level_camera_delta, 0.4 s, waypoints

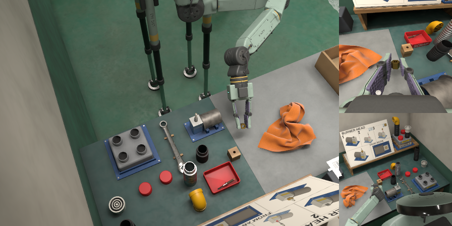R 194 1099 573, 7 59 -80, -99 -5 -13, 21. Camera 1184, -6 87 50, 100 7 0

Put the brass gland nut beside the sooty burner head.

R505542502498503495479
